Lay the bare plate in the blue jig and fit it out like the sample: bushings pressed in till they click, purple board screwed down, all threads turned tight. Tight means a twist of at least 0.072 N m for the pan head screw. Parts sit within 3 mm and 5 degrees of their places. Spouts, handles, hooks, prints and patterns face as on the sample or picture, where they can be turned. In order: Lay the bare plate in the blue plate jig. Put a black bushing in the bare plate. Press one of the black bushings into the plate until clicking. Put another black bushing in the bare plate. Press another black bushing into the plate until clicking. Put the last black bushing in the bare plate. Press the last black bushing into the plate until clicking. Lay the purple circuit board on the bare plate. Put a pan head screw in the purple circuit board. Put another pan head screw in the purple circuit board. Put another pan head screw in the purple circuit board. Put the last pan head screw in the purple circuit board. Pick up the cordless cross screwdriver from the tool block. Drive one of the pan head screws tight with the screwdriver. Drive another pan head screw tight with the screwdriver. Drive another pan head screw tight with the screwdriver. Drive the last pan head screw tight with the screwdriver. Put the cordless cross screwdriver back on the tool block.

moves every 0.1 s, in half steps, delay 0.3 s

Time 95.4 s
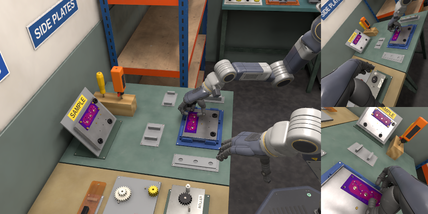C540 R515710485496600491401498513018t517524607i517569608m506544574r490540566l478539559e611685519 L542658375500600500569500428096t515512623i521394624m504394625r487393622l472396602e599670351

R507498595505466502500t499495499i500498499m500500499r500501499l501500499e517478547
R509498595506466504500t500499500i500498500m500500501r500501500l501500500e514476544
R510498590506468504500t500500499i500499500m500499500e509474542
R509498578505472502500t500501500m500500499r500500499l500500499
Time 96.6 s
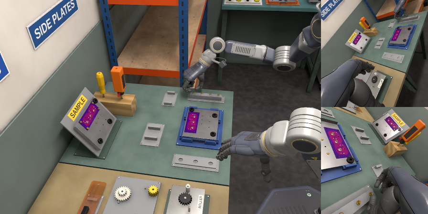C540 R518712529495600497408494460010t517529606i518563608m506544573r490540565l479539559e619677536 L542658375500600500569500428096t515512623i521394624m504394625r487393622l472396602e599670351

Rl500500501
hold
R503498497
hold
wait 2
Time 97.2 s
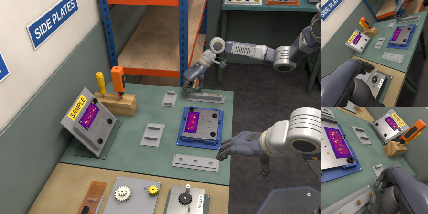C540 R519712528495600497408494460007t517531606i518563608m506543574r490540566l479539560e619677536 L542658375500600500569500428096t515512623i521394624m504394625r487393622l472396602e599670351

R500504500
R501510502
R503512501
R503512501
hold
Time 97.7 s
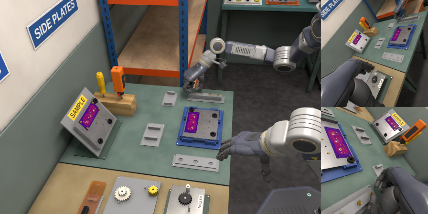C540 R518713529495600497408494460007t517531606i518563608m506543574r490540566l479539560e619678536 L543658375500600500569500428096t515512623i521394624m504394625r487393622l472396602e599670351

hold
hold
Rt500505500i500494500
hold
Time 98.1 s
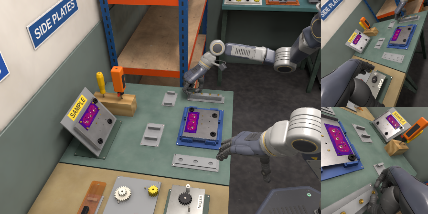C540 R518715529495600497408494460007t517531606i518563608m506543574r490540566l479539560e620678535 L543658375500600500569500428096t515512623i521394624m504394625r487393622l472396602e599670351

Ri501494500
Ri501494499
Rt500497499i501494499
Rt500497499i500499499
Rt501499499i500500499m500500499r500500499l500500499
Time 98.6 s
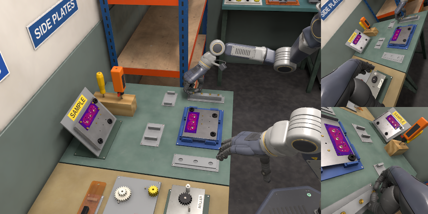C540 R519715529495600497408494460000t517535607i518557609m506543574r490540566l479539560e620678535 L543658375500600500569500428096t515512623i521394624m504394625r487393622l472396602e599670351

Rt501501500i500500499m500500498r500500498l500500498
Ri500499500
Rt500502501i500498501m500500501r500500501l501500501
Rt500501500i500500501
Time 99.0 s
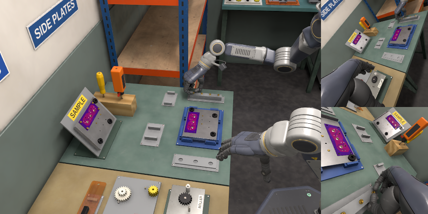C540 R518715529495600497408494460001t518533606i519554607m506543574r490540566l478539559e620678535 L542658375500600500569500428096t515512623i521394624m504394625r487393622l472396602e599670351

Ri500500499m500501500r500501500l501500500
Ri500500499m500500498r500500498
Rt500502499i500498499r500500498l500500498
R502496499
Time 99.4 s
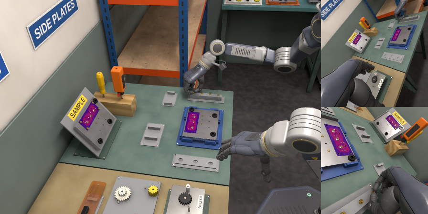C540 R519714529495600497408494460000t518534606i519554608m506543574r490540566l479539560e620678535 L543658375500600500569500428096t515512623i521394624m504394625r487393622l472396602e599670351

R501490497t500501500m500500499
R501482497501500502500
R501474497r500500499
R500474483
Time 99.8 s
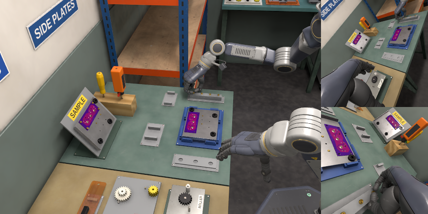C540 R519714529495600497408494460000t518535606i519554608m507543572r490540564l479539558e620678535 L543658375500600500569500428096t515512623i521394624m504394625r487393622l472396602e599670351

R494484453
R488494426e482504492
R483496406e477504489
R482498398e472504482
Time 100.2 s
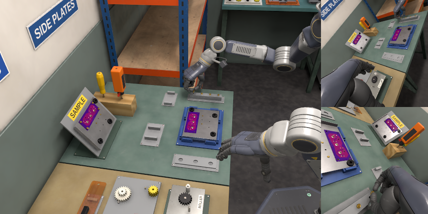C540 R518709524494600498408494460000t518534607i519553608m507543571r490540563l479539557e619678535 L543658375500600500569500428096t515512623i521394624m504394625r487393622l472396602e599670351

R484498397
R484498397
R484498397
R482500398
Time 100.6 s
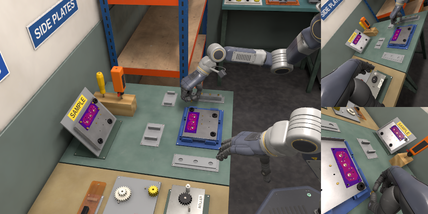C540 R514709505494600498408494460000t518534607i519553608m507543571r490540563l479539557e615679533 L542658375500600500569500428096t515512623i521394624m504394625r487393622l472396602e599670351

R482498398e451492477
R485498407
R487502424
R492508448
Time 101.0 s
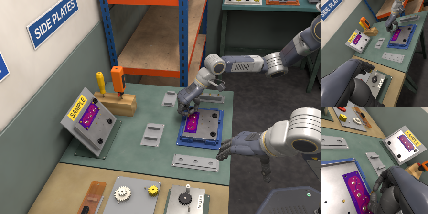C540 R510709482494600498408494460000t518534607i519553608m507543571r490540563l479539557e606679527 L543658375500600500569500428096t515512623i521394624m504394625r487393622l472396602e599670351

R497512475
R502512493
hold
hold
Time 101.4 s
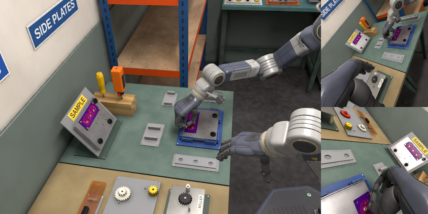C540 R507710468494600498408494460000t518534607i519553608m507543571r490540563l479539557e598678522 L542658375500600500569500428096t515512623i521394624m504394625r487393622l472396602e599670351

hold
hold
hold
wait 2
R503500503
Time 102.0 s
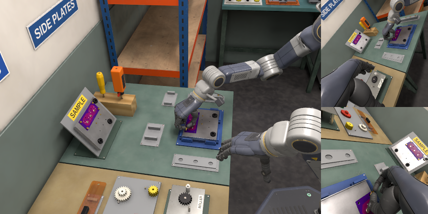C540 R507712467494600498408494460000t518534607i519553608m507543571r490540563l479539557e598678521 L543658375500600500569500428096t515512623i521394624m504394625r487393622l472396602e599670351

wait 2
R500498500
hold
R502502499
R501506497
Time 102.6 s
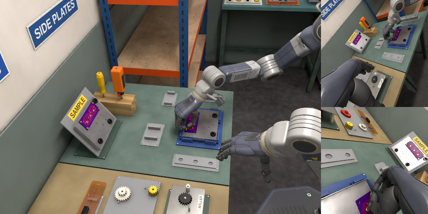C540 R507712468494600498408494460000t518534607i519553608m507543571r490540563l479539557e598678521 L543658375500600500569500428096t515512623i521394624m504394625r487393622l472396602e599670351

R501508497
R500508500
R501508502
R501506502
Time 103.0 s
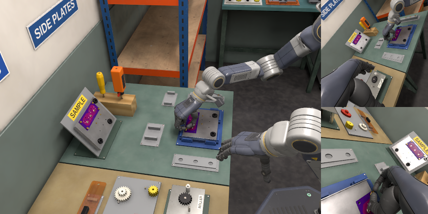C540 R507713467494600498408494460000t518534607i519553608m507543571r490540563l479539557e598679521 L543658375500600500569500428096t515512623i521394624m504394625r487393622l472396602e599670351

Rt500502500
Rt500502499i500499500
hold
hold
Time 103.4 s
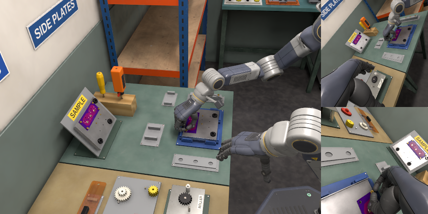C540 R507715468494600498408494460000t518535606i519553607m507543571r490540563l479539557e598679521 L543658375500600500569500428096t515512623i521394624m504394625r487393622l472396602e599670351

hold
Rt500501500
Rt500500501i500500499
Rt500498500i500502500
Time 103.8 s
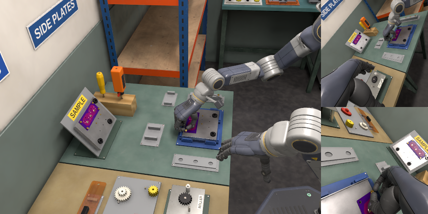C540 R507715468494600498408494460000t518535606i519553608m507543571r490540563l479539557e598679521 L543658375500600500569500428096t515512623i521394624m504394625r487393622l472396602e599670351

Rt500497500i500503500
Rt500495500i499506500
Ri499508500m500500501r500500501l500500501
Rt500499500m500500502r500500502l500500502
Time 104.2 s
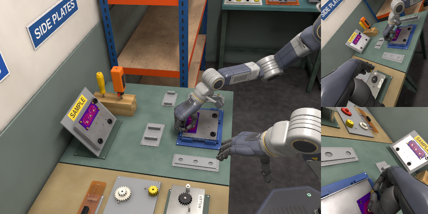C540 R507715468494600498408494460000t518534606i519554608m507543571r490540563l479539557e598679521 L543658375500600500569500428096t515512623i521394624m504394625r487393622l472396602e599670351

hold
Rm500500502r500500502
hold
R503494501
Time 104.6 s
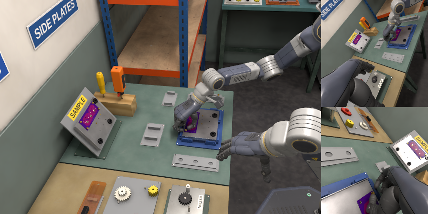C540 R507715468494600498408494460008t518531606i518563608m507543573r490540565l479539559e598679521 L543658375500600500569500428096t515512623i521394624m504394625r487393622l472396602e599670351

R503482501
R505476513
R512476534
R524482559e529502528
R532490582
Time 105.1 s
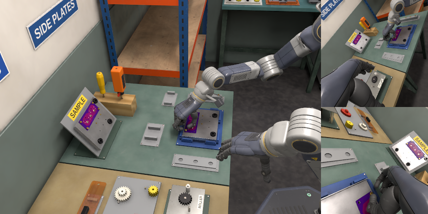C540 R507712468494600498408494460008t518531606i518563608m507543574r490540566l479539559e598679521 L542658375500600500569500428096t515512623i521394624m504394625r487393622l472396602e599670351

R538498597
R539500601
R537500601
R536498600e546500521
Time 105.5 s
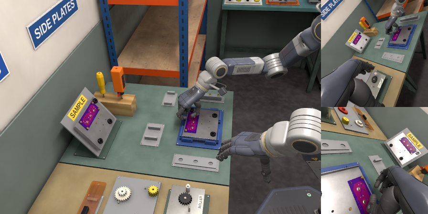C540 R513710485494600498408493460008t518531606i518563608m507543574r490540566l479539559e609681527 L543658375500600500569500428096t515512623i521394624m504394625r487393622l472396602e599670351

R536498600e542496523
R539500601
R536500593499500498500
R531498580
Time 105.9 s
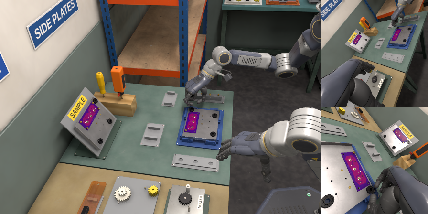C540 R521710508494600498408493460008t518531606i518563608m507543574r490540566l479539559e621682531 L543658375500600500569500428096t515512623i521394624m504394625r487393622l472396602e599670351

R521502558
R511510530
R506510511
R503504501
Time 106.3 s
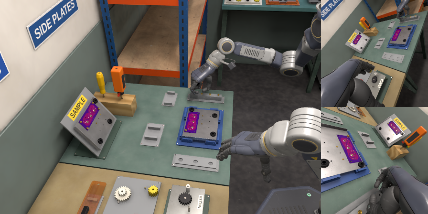C540 R527710524494600497408494460008t518531606i518563608m507543574r490540566l479539559e626681533 L543658375500600500569500428096t515512623i521394624m504394625r487393622l472396602e599670351

hold
hold
hold
hold
hold
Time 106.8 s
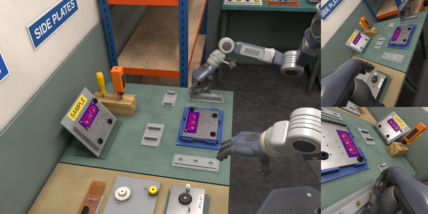C540 R528711527495600497408494460008t518531606i518563608m507543574r490540566l479539559e627681533 L542658375500600500569500428096t515512623i521394624m504394625r487393622l472396602e599670351

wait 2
R502506499
R502512499
R502514499
R502512499
R504508499
hold
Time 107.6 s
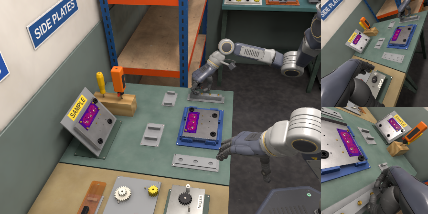C540 R528713527495600497408494460008t518531606i518563608m507543574r490540566l479539559e627682532 L543658375500600500569500428096t515512623i521394624m504394625r487393622l472396602e599670351

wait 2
Rt500505500i501495500
hold
Ri501495500
Rt500501500i500495500
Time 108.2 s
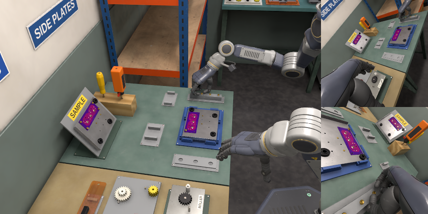C540 R528715527495600497408494460008t518531606i518563608m507543574r490540566l479539559e628682531 L543658375500600500569500428096t515512623i521394624m504394625r487393622l472396602e599670351

Rt500497500i500495500
R500498500i500495500
Rt500500499i500499499
Rt500502499i500500499m500500499r500500499l500500499
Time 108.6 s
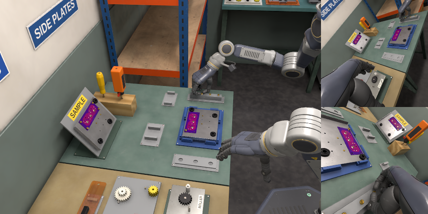C540 R528715527495600497408494460000t518535607i519556608m507543574r490540566l479539559e628682531 L543658375500600500569500428096t515512623i521394624m504394625r487393622l472396602e599670351

Ri500500499m500500498r500500498
Rl500500498
Rm500500498
Rr500501499
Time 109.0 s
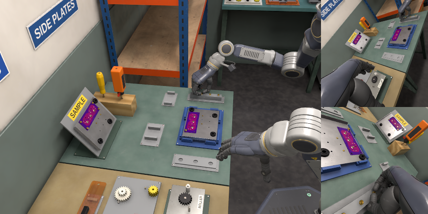C540 R528715527495600497408494460000t518534606i519554607m507543574r490540566l478539559e628682531 L542658375500600500569500428096t515512623i521394624m504394625r487393622l472396602e599670351

hold
hold
R502496499503500501500
R503490501
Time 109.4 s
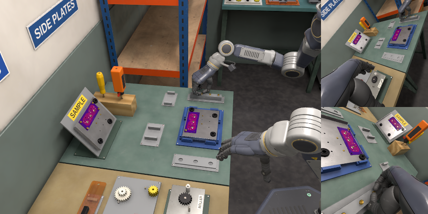C540 R528715527495600497408494460000t518534606i519554607m507543572r490540564l478539557e628682531 L543658375500600500569500428096t515512623i521394624m504394625r487393622l472396602e599670351

R503482501
R502474499e497490514
R499476481e493492511
R494484455e489500498
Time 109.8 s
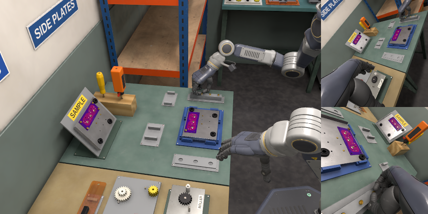C540 R528713527494600498408494460000t518534606i519554607m507543571r490541564l478539557e628682532 L542658375500600500569500428096t515512623i521394624m504394625r487393622l472396602e599670351

R487492430e483506487
R482496409i500499500e477508483
R482498398e472508482
R481500396e468506482
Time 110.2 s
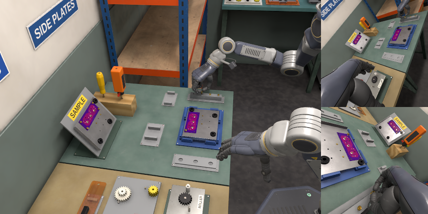C540 R527709522494600498408494460000t518534606i519554607m507543571r490541564l478539557e627681533 L543658375500600500569500428096t515512623i521394624m504394625r487393622l472396602e599670351

R482500398t500501500e462502482
R482498398e458500483
R482498398e453498481
R480500399e448494481
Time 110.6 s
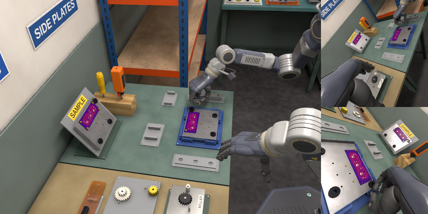C540 R523709501494600498408494460000t518534606i519554608m507543571r490541564l478539557e621683529 L542658375500600500569500428096t515512623i521394624m504394625r487393622l472396602e599670351

R483500406i501498499e450492480
R486502422e456492480
R492508448t500501500i500498499e470496483
R497512475
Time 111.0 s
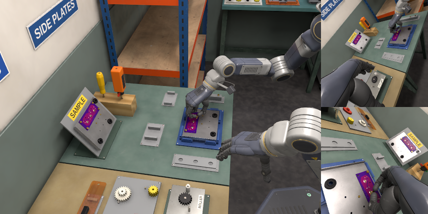C540 R518709478494600499408494460000t518535606i519554608m507543571r490541564l478539557e610682525 L543658375500600500569500428096t515512623i521394624m504394625r487393622l472396602e599670351

R500512494
hold
hold
hold
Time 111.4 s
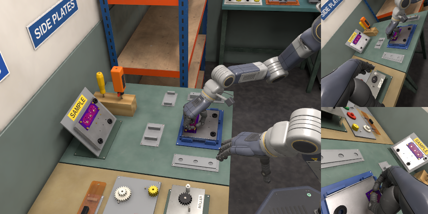C540 R515712466494600499408494460000t518534607i519553608m507543571r490541564l478539557e604682521 L542658375500600500569500428096t515512623i521394624m504394625r487393622l472396602e599670351

hold
R503504501
R505508502
R505510502
R503508501
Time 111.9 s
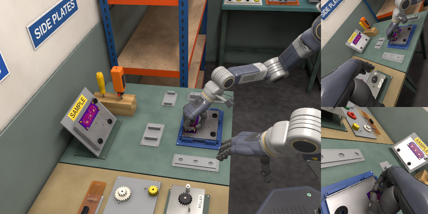C540 R515712466494600498408494460000t518534607i519553608m507543571r490541564l478539557e605682521 L543658375500600500569500428096t515512623i521394624m504394625r487393622l472396602e599670351

R500506500
R498506501
Rt500502499
Ri500499500
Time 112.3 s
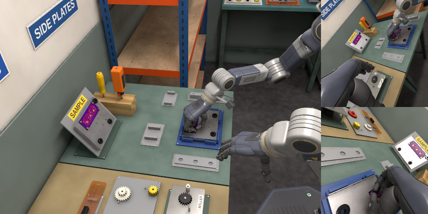C540 R516714466494600498408494460000t518534607i519553608m507543571r490541564l478539557e606683520 L543658375500600500569500428096t515512623i521394624m504394625r487393622l472396602e599670351

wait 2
Rt500501500
Rt500499500i500500499
Rt500498500i500502500
Rt500497501i500503500
Rt500496500i499505500
Ri499508500m500500501r500500501l500500501
Rt500499499m500500502r500500502l500500502
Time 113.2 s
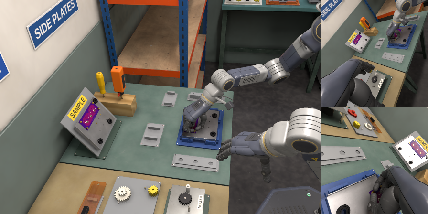C540 R515715466494600498408494460001t518533606i519554608m507543571r490541564l478539557e606683520 L542658375500600500569500428096t515512623i521394624m504394625r487393622l472396602e599670351

hold
Rt500501500m500500502l501500501
hold
R502492499r500499501
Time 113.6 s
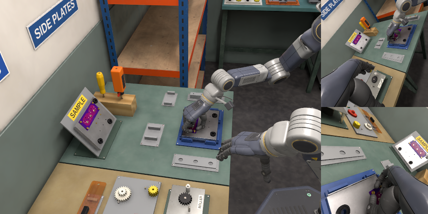C540 R515715466494600498408494460008t518530606i518563608m507543573r490541565l478539559e606683520 L543658375500600500569500428096t515512623i521394624m504394625r487393622l472396602e599670351

R502482499
R507476512
R514476533
R524482559
R533492584e554508521
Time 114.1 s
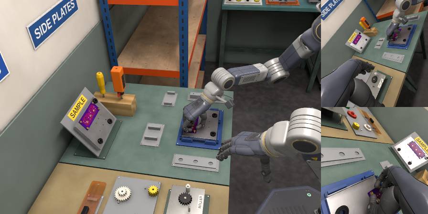C540 R515713466494600498408494460008t518531606i518563608m507543574r490540566l479539559e605682520 L542658375500600500569500428096t515512623i521394624m504394625r487393622l472396602e599670351

R538498597e563510520
R539500601e562510512
R539500601499500498500e557506509
R539500601e550502507
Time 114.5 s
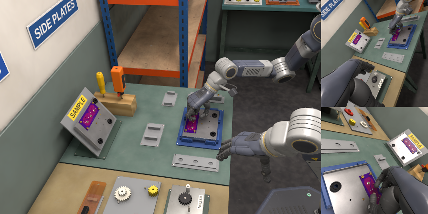C540 R521710481494600498408494460008t518531606i518563608m507543574r490540566l479539559e613684524 L543658375500600500569500428096t515512623i521394624m504394625r487393622l472396602e599670351

R539500601e544500509
R538500599e538498512
R534500594500500500500e530494512
R530500583e522492513
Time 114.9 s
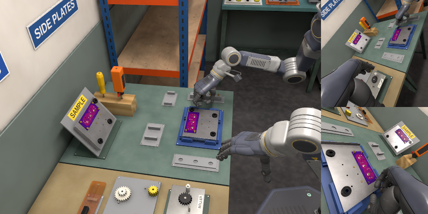C540 R530710506494600498408494460008t518531606i518563608m507543574r490540566l479539559e629686526 L543658375500600500569500428096t515512623i521394624m504394625r487393622l472396602e599670351

R524502559
R514508531
R506510511
hold
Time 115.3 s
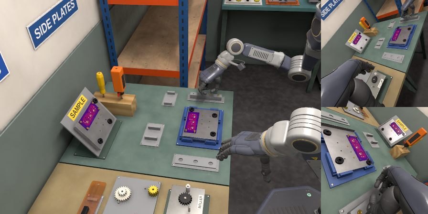C540 R537710524494600498408493460008t518531606i518563608m507543574r490540566l479539559e635685527 L543658375500600500569500428096t515512623i521394624m504394625r487393622l472396602e599670351

hold
hold
R501504497
R503510497499500498500
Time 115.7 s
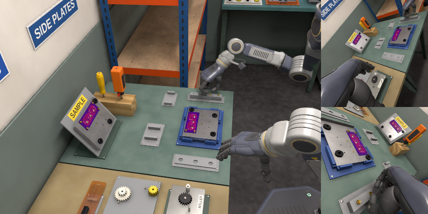C540 R537712525494600498408494460008t518531606i518563608m507543574r490540566l479539559e635685527 L542658375500600500569500428096t515512623i521394624m504394625r487393622l472396602e599670351

R503514497
R501512497
hold
hold
hold
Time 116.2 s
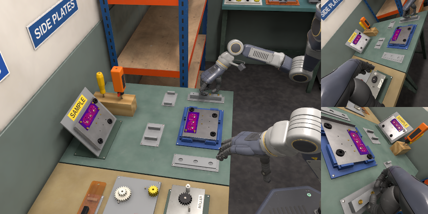C540 R537714525495600497408494460008t518531606i518563608m507543574r490540566l479539559e635685526 L543658375500600500569500428096t515512623i521394624m504394625r487393622l472396602e599670351

Rt500505500i501495500
hold
Ri501495500
Rt500501500i500495500
Rt500497500i500495500
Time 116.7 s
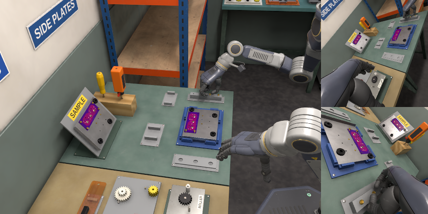C540 R537715525495600497408494460003t518534606i519560608m507543574r490540566l479539559e635685526 L543658375500600500569500428096t515512623i521394624m504394625r487393622l472396602e599670351

Ri500495500
Rt500500499i500499499
Ri500500499m499500499r500501498l500500499
Rm499500498
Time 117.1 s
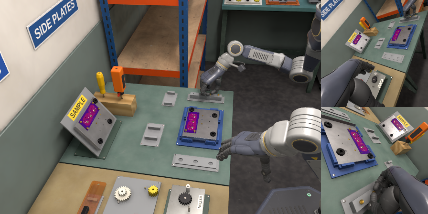C540 R537715525495600497408494460001t518533607i519554608m507543574r490540566l479539559e635685526 L543658375500600500569500428096t515512623i521394624m504394625r487393622l472396602e599670351

Rt500501500
Rm500500498r500500499l500500499
Ri500499500
Rt500501500r500500499
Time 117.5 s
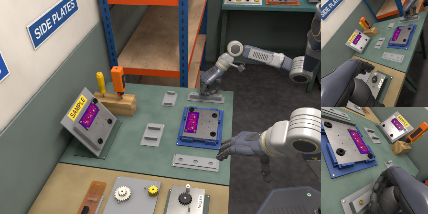C540 R537715525495600497408494460000t518534606i519554607m506543573r490541565l479539558e635685526 L543658375500600500569500428096t515512623i521394624m504394625r487393622l472396602e599670351

hold
R502496499
R503492501501500502500
R503484501t500502499i500498499
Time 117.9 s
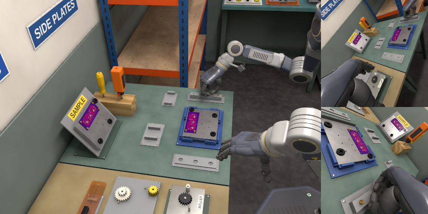C540 R537715525495600497408494460000t518534606i519554608m506543571r490541564l479539558e635685526 L543658375500600500569500428096t515512623i521394624m504394625r487393622l472396602e599670351

R502474499
R491474486
R472484465
R454492444
